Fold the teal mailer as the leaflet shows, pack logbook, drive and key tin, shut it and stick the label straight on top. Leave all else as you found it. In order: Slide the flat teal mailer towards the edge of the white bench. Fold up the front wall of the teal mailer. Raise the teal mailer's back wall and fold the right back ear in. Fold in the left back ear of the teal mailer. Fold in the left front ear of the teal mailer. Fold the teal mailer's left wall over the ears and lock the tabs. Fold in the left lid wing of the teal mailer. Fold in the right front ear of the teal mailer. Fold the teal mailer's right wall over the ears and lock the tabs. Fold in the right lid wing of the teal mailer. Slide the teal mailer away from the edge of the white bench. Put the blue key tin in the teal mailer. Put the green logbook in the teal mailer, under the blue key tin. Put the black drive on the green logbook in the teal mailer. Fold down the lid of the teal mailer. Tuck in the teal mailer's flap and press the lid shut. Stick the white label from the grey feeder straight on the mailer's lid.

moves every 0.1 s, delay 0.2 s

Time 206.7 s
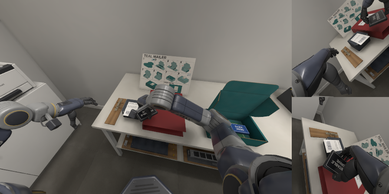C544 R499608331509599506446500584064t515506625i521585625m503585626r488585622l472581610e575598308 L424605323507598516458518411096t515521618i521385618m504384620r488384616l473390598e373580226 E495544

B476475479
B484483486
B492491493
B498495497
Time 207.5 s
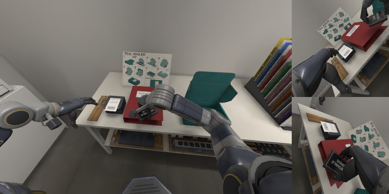C544 R500609331510599506446500584064t515506625i521585625m503585626r488585622l472581610e578598308 L425606323508598516458518411096t515521618i521385618m504384620r488384616l473390598e377580226 E495544

B499447483
B498441481
B498438479
B498436478
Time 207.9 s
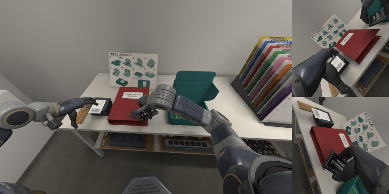C544 R500609331509599506446500584064t515506625i521585625m503585626r488585622l472581610e576598308 L425605323507598516458518411096t515521618i521385618m504384620r488384616l473390598e374580226 E495544

B498436479
B498438480
Rt499527497m501490498 B498443481
B499450483
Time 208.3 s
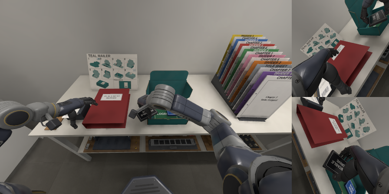C544 R499609330509599506446500584064t515506625i521585625m503585626r488585622l472581610e575598308 L424605323507598516458518411096t515521618i521385618m504384620r488384616l473390598e374580225 E495544

B499458486
B499468489
B499479493
B500490497
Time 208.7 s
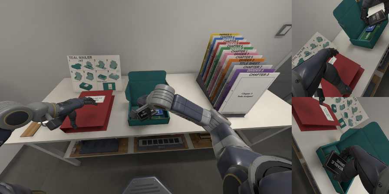C544 R499609330508599506446500584064t515506625i521585625m504585626r488585622l472581610e575598308 L424605323507598516458518411096t515521618i521385618m504384620r488384616l473390598e373580225 E495544

hold
hold
hold
hold
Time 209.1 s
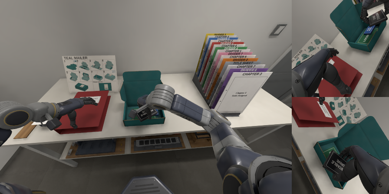C544 R499609331509599506446500584064t515506625i521585625m504585626r488585622l472581610e576598308 L424605323507598516458518411096t515521618i521385618m504384620r488384616l473390598e374580226 E495544

hold
R483506507500508500500
R465513515500517500500
R463516520500520500500
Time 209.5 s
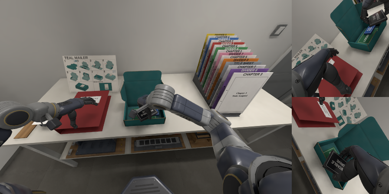C544 R496610332509599505450500587064t515506625i521585625m504585626r488585622l472581610e572598310 L424605323507598516458518411096t515521618i521385618m504384620r488384616l473390598e373580226 E495544

R471517525500520500500t501527497m500491499
R484517530501521500500
R495518532501520501500e483498502
R499524523501514501500e493505498
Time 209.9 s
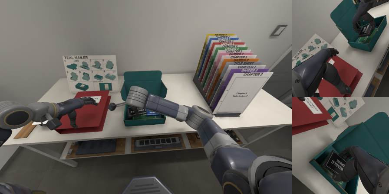C544 R484617343511599502479501598064t515506625i521585625m504585626r488585622l472581610e557597313 L425605323508598516458518411096t515521618i521385618m504384620r488384616l473390598e374580226 E495544

R500531511501507501500e499511495
R500532503
R501528501501501500500
R501523499
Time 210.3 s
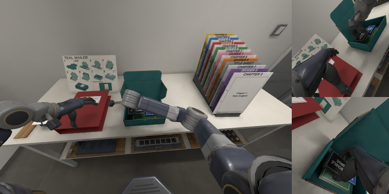C544 R483630350510600501493500600064t515506625i521585625m504585626r488585622l472581610e555600311 L425605323507598516458518411096t515521618i521385618m504384620r488384616l473390598e374580225 E495544

R501518499t500521499i499489500m500493499r500497500
R501509499t500507500i500496500m500498500r500499500
R502502499t500499500i500501500m500501500r500501500l500501500
Rt500498500i500502500m500502500r500502500l500503500
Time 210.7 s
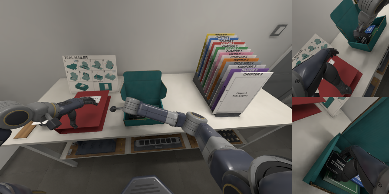C544 R483637350510599502493499600065t515505625i521585626m504586626r488585622l472581610e556604309 L424605323507598516458518411096t515521618i521385618m504384620r488384616l473390598e374580226 E495544

Rt500498500i500503500m500503500r500504500l500503500
R501501499t500497500i500505500m500504500r500504500l500504500
Rt500494500i500510500m500508500r500509500l500510498
Rt500496500i500511500
Ri501509499l501506498
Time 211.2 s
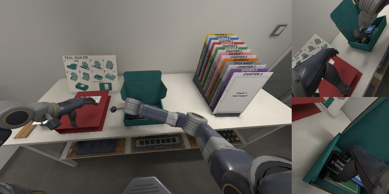C544 R483638350510599502493499600073t515501625i521589626m504590626r488590622l472586609e556604309 L424605323507598516458518411096t515521618i521385618m504384620r488384616l473390598e374580226 E495544

Rl500504498
Rt500501500i500501500
Rt500506501i500496501m500499500
Rt500510501i500493501m500498500l500501500
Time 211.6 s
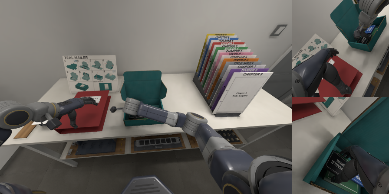C544 R483638350510599501493499600084t515498624i521599625m504595626r488596622l473595607e556604309 L424605323507598516458518411096t515521618i521385618m504384620r488384616l473390598e374580226 E495544

hold
hold
Rt500503500
Rt501500500i500499500m500501500
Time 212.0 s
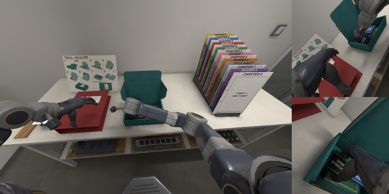C544 R483638350510599501493500600075t515503625i521594626m504593626r488596622l472597606e556604309 L424605323507598516458518411096t515521618i521385618m504384620r488384616l473390598e374580226 E495544

Rt500499500
Rt500498500i499500500
Ri500501500m500501500
Li500501501
Lt500497502i500504503m500503501r500501501l499497498
Lt500493504i500508505m500506504r500504503l499500500
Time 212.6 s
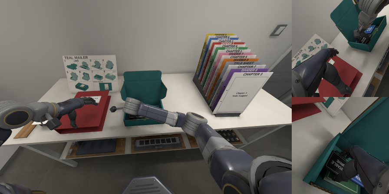C544 R483638350510599501493500600077t515502625i521594626m504594626r488596622l472596606e556604309 L424605323507598516458518411096t515521618i521385619m504384620r488384616l473390598e374580226 E495544

Lt500491505i500509505m500508505r500507505l499504503
Lt500492504i500506503m500507504r500508505l499506505
Lt500497502
Ll500503502
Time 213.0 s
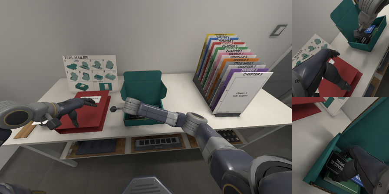C544 R483638350510599501493500600077t515502625i521594626m504594626r488596622l472596606e556604309 L424605323507598516458518411096t515513623i521394624m504392625r488391621l472392600e374580226 E495544

hold
R502497499t501498500 L502499501499500499500t500495501i500504501m500504500r500504500l500503502
R502477499 L505498509496501496500t500489501i500512501m500512500r500512500l500509505
R502455498t500497500i500501500m500501500e496479512 L510497517493502492500t500485501i500511500
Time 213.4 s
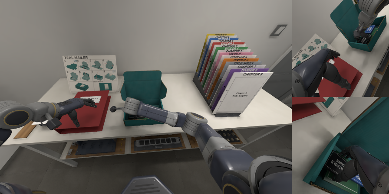C544 R483637350510599501493500600078t515502625i521594626m504594626r488596622l472596606e556604309 L425605323508598516458518411096t515511623i521397625m504395625r488394622l472396603e374580226 E495544

R502451489500497500500e497477512 L512496521492502490500t500487500i500508499m500511500r500511500l501509504
R505457479499494500500t500501500i500497500m500496500r500497500l500498501e502484508 L512496521492502489500t500488500i500509499m500512500r500511500l501510503
R517468474498492504500t500509500i500489500m500489500r500489500l500490503e517497500 L513496521492503489500t500494500i500505500m500511500r500511500l500510502
R531478474496491508500i500489500m500489500r500489500 L513496521492503489500t500495500i500505500m500505500r500504500l500505501
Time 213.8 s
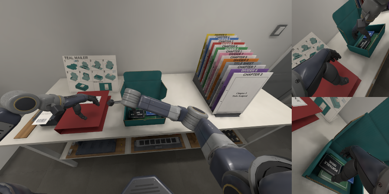C544 R484619345510600501489500599080t515499625i521594626m504594626r488595622l472596607e556597313 L430604331522597504458513410068t515493624i521411625m504411626r488410622l473409609e373579240 E495544

R545484480494492511500t500508499i500497499m500495499r500496500l500492501 L513496521492502490500t500497500m500500499r500503500l500502500
R553487487493493514500t500501500i500497500m500497500r500496500l500497500 L513497521492502490500t500489499i500506500m500501499
R556489489492493515500t500502500e552525462 L513497521492502490500t500498500i500501500m500501500
R556489492492493515500t500501500i500498500m500499500e545523459 L512497521492503489500t500492499i500505500m500505500
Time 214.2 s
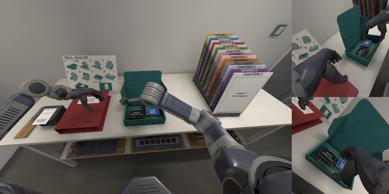C544 R501611337494600495476504597061t515509625i521585625m504584625r488586622l472585609e574604305 L435602341538592490456509411055t515486624i520417625m504416625r488416622l473415609e375580254 E495544

R553489504492493516500t500510499i500495499m500498499e534519461 L511498520491503489500t500505500i501500500m500501500
R551490518491493517500t500499500i500499500m500499500 L511498521491502490500
R551491526491492518500t500508499i500495500m500497500 L512497521492502490500i500498500
R550492529491492519500t500498500i500502500m500501500 L513498521492502489500e515500529
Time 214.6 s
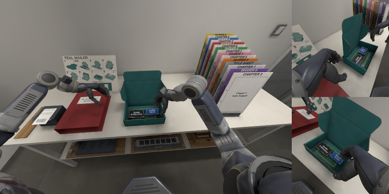C544 R523606338472594481465508593053t515513624i521581625m504582625r488583622l472585609e589612289 L441601350551582476453504412053t515486624i521419625m504418625r488417622l473415609e380581268 E495544

R549493529491492518500i500502500m500501500 L512498521492502489500
R545492529491492518500 L511498521492502490500
R523493535492492518500 L511498519492502491500
R500495541492492518500 L511499518493502491500
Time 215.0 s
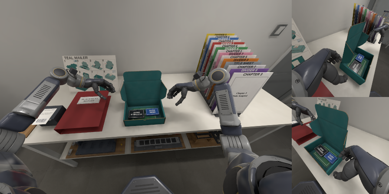C544 R544602350450579464451509587055t515512624i521582625m504582625r488583622l472585609e593609288 L446600359563569464450501413055t515488624i521418625m504418625r488417622l473415609e387581280 E495544

R490497540492493515500 L509499516494502492500
R489498534493495513500 L507499513494502493500
R489498530494496511500 L506498511495501494500
R491498525495496510500 L506498509496501495500
